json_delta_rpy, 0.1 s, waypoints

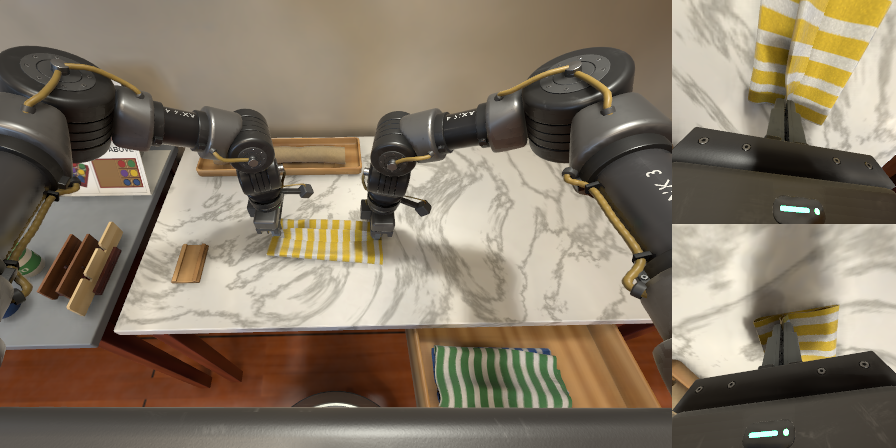R 544 -98 850, 6 0 -100, -100 3 -6, 2. L 550 147 850, 6 0 -100, -100 2 -6, 2. Base. Head 0 54. Camera 123 0 1473, 58 0 -81, 0 -100 0

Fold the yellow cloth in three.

{"right": {"position": {"x": -0.2, "y": -0.2, "z": -0.1}, "grip": 0.00}, "left": {"position": {"x": 0.0, "y": -0.1, "z": 0.7}, "grip": 0.00}, "base": {"forward": 0.1, "left": 0.0, "turn_left": 0.0}, "head": {"pan": 0.1, "tilt": 0.0}}
